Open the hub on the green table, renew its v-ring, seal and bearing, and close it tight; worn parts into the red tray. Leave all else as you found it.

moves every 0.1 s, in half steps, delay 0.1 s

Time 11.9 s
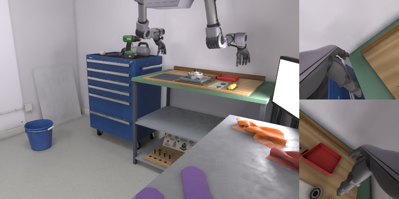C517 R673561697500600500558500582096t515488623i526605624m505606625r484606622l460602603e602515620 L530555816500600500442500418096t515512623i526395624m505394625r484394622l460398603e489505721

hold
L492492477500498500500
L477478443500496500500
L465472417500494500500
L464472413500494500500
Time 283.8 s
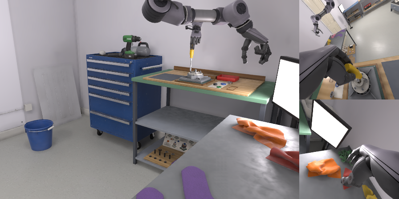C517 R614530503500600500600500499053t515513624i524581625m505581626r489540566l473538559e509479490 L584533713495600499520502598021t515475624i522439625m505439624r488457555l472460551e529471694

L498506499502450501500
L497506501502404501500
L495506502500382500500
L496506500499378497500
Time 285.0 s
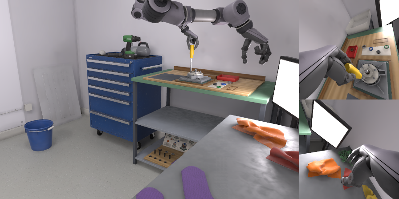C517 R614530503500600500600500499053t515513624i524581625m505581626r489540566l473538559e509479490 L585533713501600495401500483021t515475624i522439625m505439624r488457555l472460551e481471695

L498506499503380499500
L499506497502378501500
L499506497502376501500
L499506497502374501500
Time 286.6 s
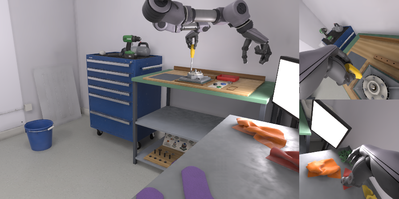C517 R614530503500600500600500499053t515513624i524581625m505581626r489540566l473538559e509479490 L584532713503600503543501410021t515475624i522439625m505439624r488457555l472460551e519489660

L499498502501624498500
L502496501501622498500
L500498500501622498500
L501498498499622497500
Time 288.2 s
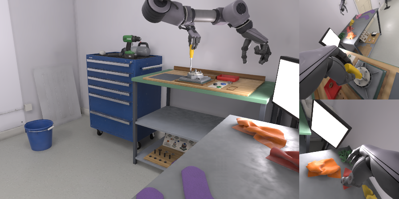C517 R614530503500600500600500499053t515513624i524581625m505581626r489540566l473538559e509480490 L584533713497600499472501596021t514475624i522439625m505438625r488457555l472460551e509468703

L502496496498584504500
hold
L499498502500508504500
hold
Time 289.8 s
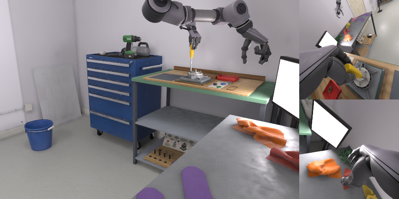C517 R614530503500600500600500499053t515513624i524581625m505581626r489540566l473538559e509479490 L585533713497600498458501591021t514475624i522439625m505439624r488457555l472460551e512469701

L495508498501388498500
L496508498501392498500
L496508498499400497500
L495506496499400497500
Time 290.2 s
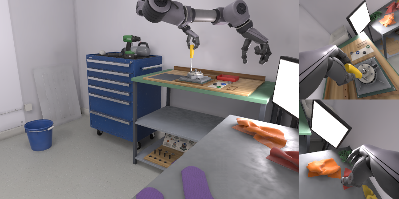C517 R614530503500600500600500499053t515513624i524581625m505581626r489540566l473538559e509479490 L585533713499600497406500533021t514475624i522439625m505439624r488457555l472460551e489463705

L495506496501398498500
L497506497501394498500
L498506499503388499500
L500506500502382501500
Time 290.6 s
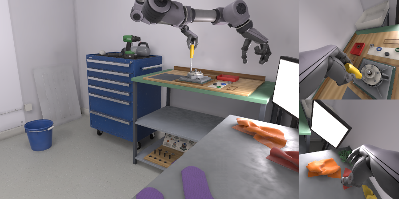C517 R614530503500600500600500499053t515513624i524581625m505581626r489540566l473538559e509479490 L584533713503600497409501460021t515475624i522439625m505439624r488457555l472460551e480473691

L501506498502380501500
L499506497502378501500
L499506497501376503500
L499506497501376503500
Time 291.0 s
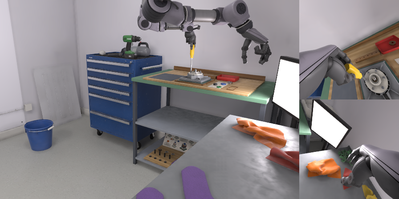C517 R614530503500600500600500499053t515513624i524581625m505581626r489540566l473538559e509480490 L584533713505600500473501404021t515475624i522439625m505439624r488457555l472460551e493488668

L499506497501376503500
L497506497501378503500
L500504496501410503500
L499504497501458503500
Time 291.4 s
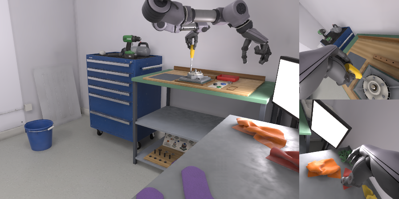C517 R614530503500600500600500499053t515513624i524581625m505581626r489540566l473538559e509480490 L584533713503600503556501417021t515475624i522439625m505439624r488457555l472460551e518490660

hold
hold
L499500497
L498494499499508502500
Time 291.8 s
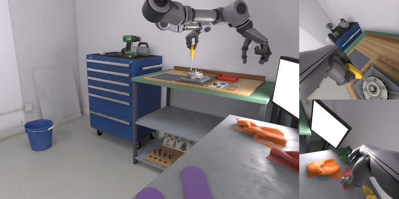C517 R614530503500600500600500499053t515513624i524581625m505581626r489540566l473538559e509479490 L584533713502600504563502422021t515475624i522439625m505439624r488457555l472460551e524489661

L500494500499550502500
L501498503500594500500
L497502501500616500500
L499498502501624498500
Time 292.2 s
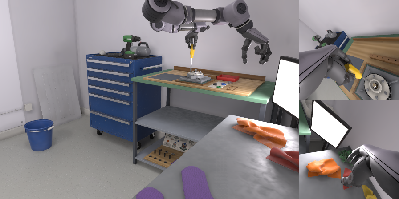C517 R614530503500600500600500499053t515513624i524581625m505581626r489540566l473538559e509479490 L584532713502600502522502403021t515475624i522439625m505439624r488457555l472460551e515490660

L502496501499622497500
L501496498499622497500
L501496498499622497500
L501498498499624497500
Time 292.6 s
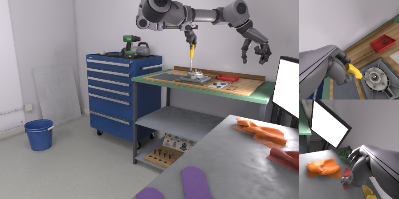C517 R614530503500600500600500499053t515513624i524581625m505581626r489540566l473538559e509479490 L584532713503600499438501422021t515475624i522439625m505439624r488457555l472460551e491486671

L500498500499616497500
L500496500496608498500
L500496500496604498500i499519492
L502496501498598499500
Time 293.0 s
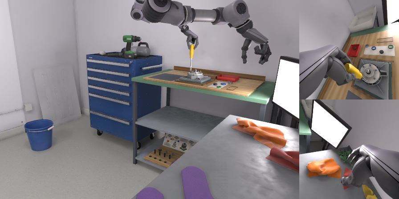C517 R614530503500600500600500499053t515513624i524581625m505581626r489540566l473538559e509479490 L584533713501600497400500493021t515475624i522439625m505439624r488457555l472460551e481471695

L502496501498596499500
L502496501498600499500
L502496501496604498500
L503496499496612500500
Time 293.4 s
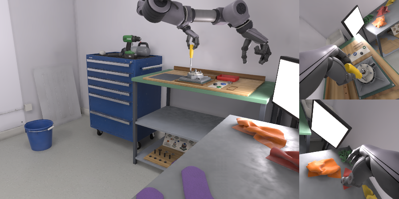C517 R614530503500600500600500499053t515513624i524581625m505581626r489540566l473538559e509480490 L584533713499600498420500560021t515475624i522439625m505439624r488457555l472460551e490463706

L503496499497620501500
L503496497499624502500
L502496496499620502500
L502496496498584504500
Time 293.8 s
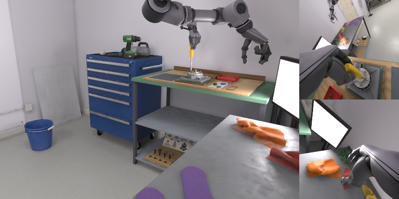C517 R614530503500600500600500499053t515513624i524581625m505581626r489540566l473538559e509480490 L584532713498600499494501600021t515475624i522439625m505439625r488457555l472460551e515470701

L501496498498536504500
hold
L500498500
hold
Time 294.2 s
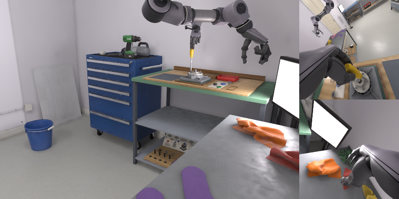C517 R614530503500600500600500499053t515513624i524581625m505581626r489540566l473538559e509480490 L584532713497600499520502598021t515475624i522439625m505439625r488457555l472460551e528471695

hold
L500502500
L500504500
L500506500
L500506500502492501500
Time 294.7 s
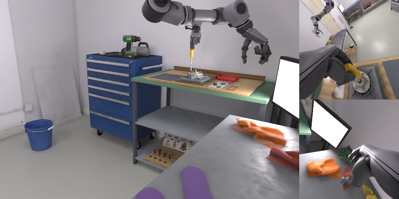C517 R614530503500600500600500499053t515513624i524581625m505581626r489540566l473538559e509479490 L584533713496600499520502598021t515475624i522439625m505439625r488457555l472460551e528471695

L498508499503450499500
L496508498503404499500
L493506501500380500500
L496506498498378499500
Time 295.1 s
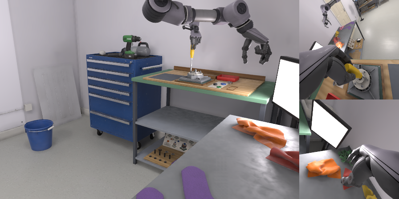C517 R614530503500600500600500499053t515513624i524581625m505581626r489540566l473538559e509479490 L584533713497600500486500599021t515475624i522439625m505439624r488457555l472460551e517470699

L496506498498384499500
L496506498499390497500
L496506498501394498500
L496506498501398498500
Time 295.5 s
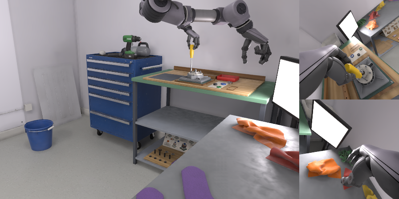C517 R614530503500600500600500499053t515513624i524581625m505581626r489540566l473538559e509479490 L585533713498600497417500555021t515475624i522439625m505439624r488457555l472460551e492464706

L497506497499400497500
L497506497499398497500
L497506497501394498500
L497506497502388501500
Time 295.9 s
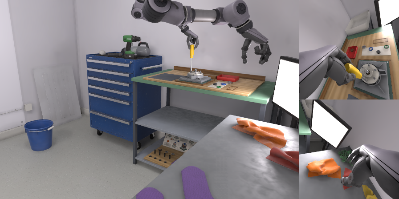C517 R614530503500600500600500499053t515513624i524581625m505581626r489540566l473538559e509479490 L585533713502600496401501485021t515475624i522439625m505439624r488457555l472460551e481470696

L498506499502380501500
L498506499502376501500
L499506497501378503500
L499506497501376503500
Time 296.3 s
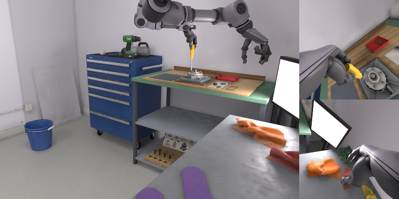C517 R614530503500600500600500499053t515513624i524581625m505581626r489540566l473538559e509480490 L585533713504600499446501416021t515475624i522439625m505439624r488457555l472460551e490486672

L499506497501376503500
L497506497501378503500
L497506497499382502500
L500504496501422503500
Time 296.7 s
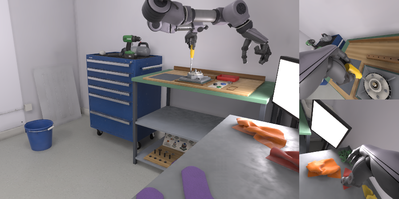C517 R614530503500600500600500499053t515513624i524581625m505581626r489540566l473538559e509480490 L584533714504600502533501405021t515475624i522439625m505439624r488457555l472460551e514490661

L499504497500470504500
L497504497
hold
L498502499
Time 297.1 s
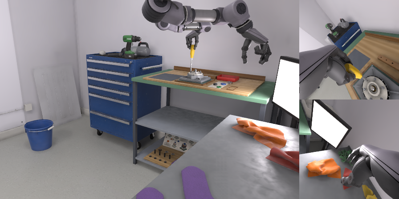C517 R614530503500600500600500499053t515513624i524581625m505581626r489540566l473538559e509480490 L584533713502600504563502422021t515475624i522439625m505439624r488457555l472460551e524488661

L498484499
L498460499500504500500
L500454500500538500500
L500464500500578500500
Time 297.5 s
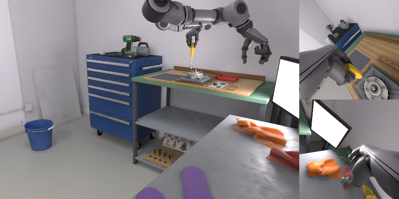C517 R614530503500600500600500499053t515513624i524581625m505581626r489540566l473538559e509479490 L584527713502600503559502419021t515475624i522439625m505439625r488457555l472460551e523488661

L498474499500600500500
L499472502500606500500
L501470503498604499500
L500470500498606499500
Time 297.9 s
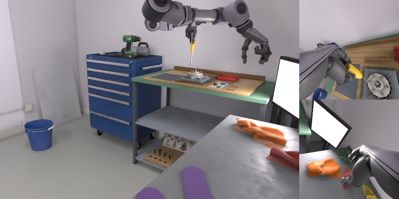C517 R614530503500600500600500499053t515513624i524581625m505581626r489540566l473538559e509479490 L584521713502600501492501400021t515475624i522439625m505439625r488457555l472460551e506490664

L499472497499606497500
L500474496499606497500
L498474495498606499500
L496474489498600499500
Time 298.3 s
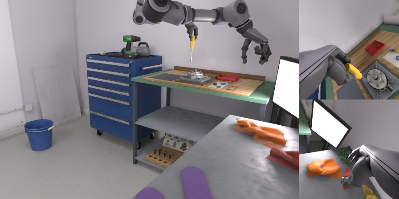C517 R614530503500600500600500499053t515513624i524581625m505581626r489540566l473538559e509479490 L584516713502600500425501434021t515475624i522439625m505439624r488457555l472460551e484478686

L485470475498578499500
L473468457498546499500
L461472432497516501500
L451478419499496502500
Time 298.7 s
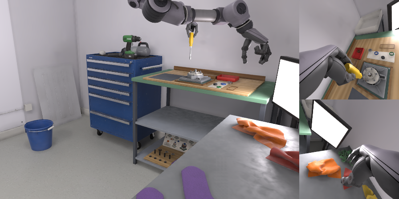C517 R614530503500600500600500499053t515513624i524581625m505581626r489540566l473538559e509479490 L580509706501600500403501477021t515475624i522439625m505439624r488457555l472460551e476449712

L447482414499484502500
L448482417501482503500
L466488445501488503500
hold
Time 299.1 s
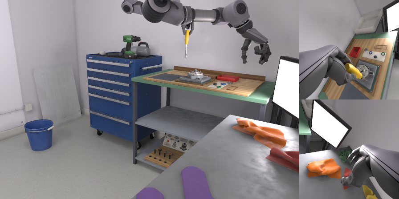C517 R614530503500600500600500499053t515513624i524581625m505581626r489540566l473538559e509479490 L569506689501600500406501467021t515475624i522439625m505439624r488457555l472460551e465460698

hold
hold
hold
L500498500
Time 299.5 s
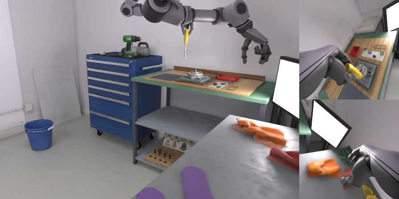C517 R614530503500600500600500499053t515513624i524581625m505581626r489540566l473538559e509479490 L569505688500600500406500467021t515475624i522439625m505439625r488457555l472460551e464465691

B500500502
Lt505461484i499518493m500521489 B501501507
B502502515
B503503523
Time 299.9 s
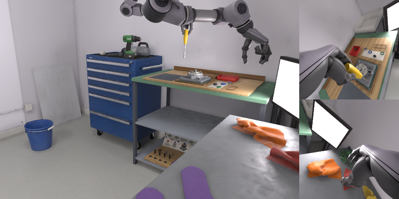C517 R615530505500600500600500500053t515513624i524581625m505581626r489540566l473538559e510479490 L567505689500600500406500466021t515475624i522439625m505439625r488457555l472460551e464465692

B504504532
L500500500 B506506540
B507507548
B507508554
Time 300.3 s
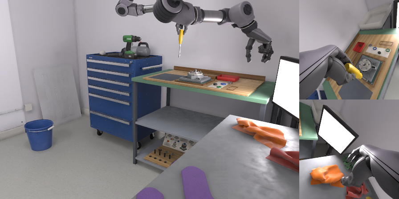C517 R625530519500600500599500510053t515513624i524581625m505581626r489540566l473538559e520480493 L558505697500600500410500456021t515475624i522439625m505439625r488457555l472460551e456465689

B508509561
B509510567
B510510572
B510510576
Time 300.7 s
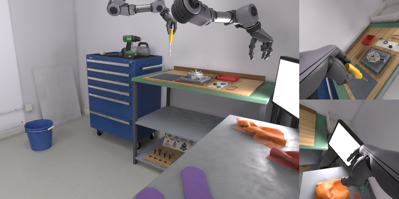C517 R638530547500600500596500528053t515513624i524581625m505581626r489540566l473538559e539480502 L540505710500600500420500440021t515475624i522439625m505438625r488457555l472460551e441465684

B510511579
B510512581
B511512583
B511513586
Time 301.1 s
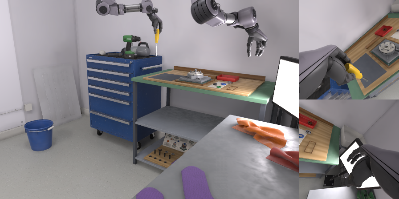C517 R647530585500600500587500550053t515513624i524581625m505581626r489540566l473538559e561480517 L513505720500600500436500423021t515475624i522439625m505438625r488457555l472460551e424464672

B511512583
B511512583
B510511581
B510511578
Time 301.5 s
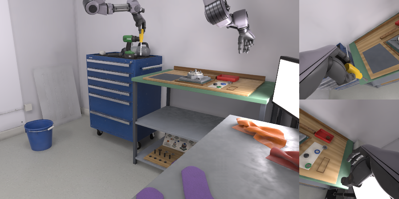C517 R646530627500600500571500570053t515513624i524581625m505581626r489540566l473538559e580480540 L483505724500600500457500410021t515475624i522439625m505438625r488457555l472460551e408464655

B510511575
B510510571
B508509565
B508509561
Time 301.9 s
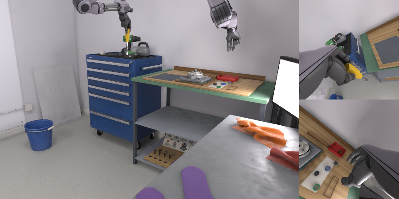C517 R637530662500600500554500584053t515513624i524581625m505581626r489540566l473538559e592480563 L456505722500600500478500402021t515474624i522439625m505438625r488457555l472460551e398464638

B507508554
B507507547
B505505540
B504504532
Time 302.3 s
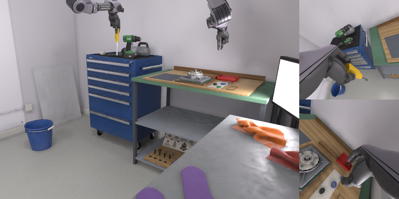C517 R626530685500600500541500591053t515513624i524581625m505581626r489540566l473538559e597480582 L438505716500600500493500400021t515474624i522439625m505438625r488457555l472460551e394465623

B503503523
B502502515
B501501507
hold
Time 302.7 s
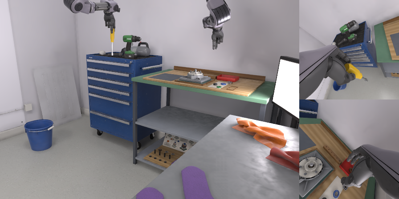C517 R621530694500600500535500594053t515513624i524581625m505581626r489540566l473538559e598480590 L431505713500600500500500400021t515474624i522439625m505438625r488457555l472460551e393465616

hold
L500500500t504462484m500522487
R500506500e500506500 L500506500e498506500
R500518500e500520500 L500518500e498518500
R500534500e500534500 L500532500e498532502
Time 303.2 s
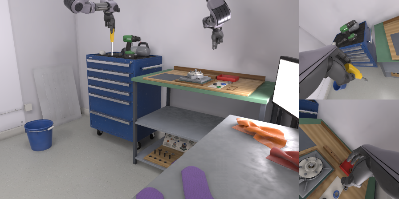C517 R621531694500600500535500594053t515513624i524581625m505581626r489540566l473538559e598480591 L431506713500600500500500400021t514474624i522439625m505438625r488457555l472460551e393465616

R500544500e498544502 L500544500e504544498
R500554500e494548501 L500554500e515556493
R500552500e494548501 L500552500e513554493
R500546500e498544502 L500546500e504546498
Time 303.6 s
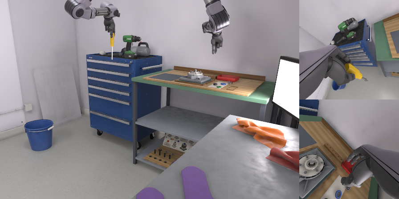C517 R621540694500600500535500594053t515513624i524581625m505581626r489540566l473538559e597488591 L431515713500600500500500400021t514474624i522439625m505438625r488457555l472460551e395474615

R500540500e500542500 L500540502e498540502
R500540500e500542500 L500540500e498540502
R500542500e500542500 L500540500e498540502
R500542500e498542500 L500540500t506462484e500542500
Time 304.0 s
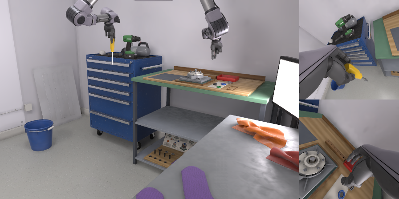C517 R621549694500600500535500594053t515513624i524581625m505581626r489540566l473538559e597497591 L431525713500600500500500400021t514474624i522439625m505438625r488457555l472460551e395484615

R500542500e500542500 L500540500e500542500
R500540500e500542500 L500540500e498540502
R500540500e500542500 L500540500e496540502
R500532500e504538498 L500532500e490532505
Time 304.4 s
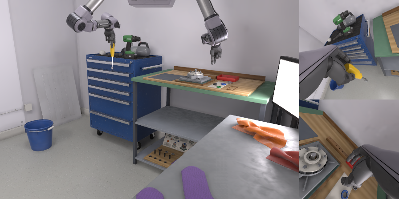C517 R621559694500600500535500594053t515513624i524581625m505581626r489540566l473538559e597507591 L431534713500600500500500400021t514474624i522439625m505438625r488457555l472460551e395493615

R500522500e506532499 L500522500e483522509
hold
hold
hold
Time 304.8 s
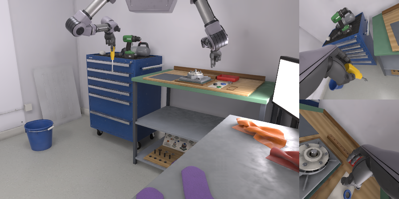C517 R621563694500600500535500594053t515513624i524581625m505581626r489540566l473538559e598513591 L431538713500600500500500400021t514474624i522439625m505438625r488457555l472460551e393498616

hold
hold
R462502517500472500500t500497500i500502500m500502499
R425504532500446500500
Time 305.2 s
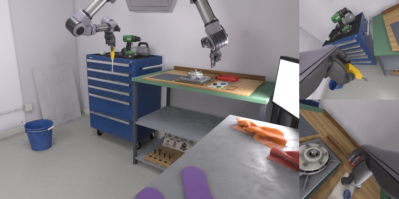C517 R621563694500600500535500594053t515513624i524581625m505581626r489540566l473538559e598513591 L431538713500600500500500400021t514474624i522439625m505438625r488457555l472460551e393498616

R408504540500436500500t500498500m500502500
R410504541500434500500
R412504541500432502500 L502500500
R419506537500438502500
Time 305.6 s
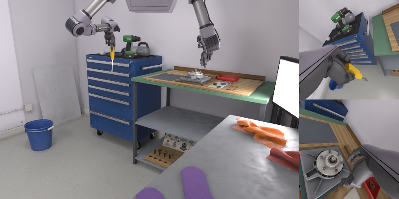C517 R604564701501600500493500600057t515511624i524583625m505583625r489540566l473538559e589519599 L431538713500600500500500400021t514474624i522439625m505438625r488457555l472460551e393498616

R450510524502462502500
R479516508500486502500
hold
R500504500500500500500 Lt507462484i499518493
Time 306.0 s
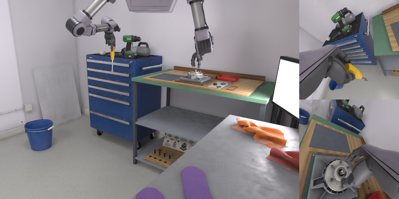C517 R592566706500600500464500593057t515511624i524583625m505583625r489540566l473538559e582522607 L431538713500600500500500400021t514474624i522439625m505438625r488457555l472460551e393498616

hold
hold
hold
R502526500
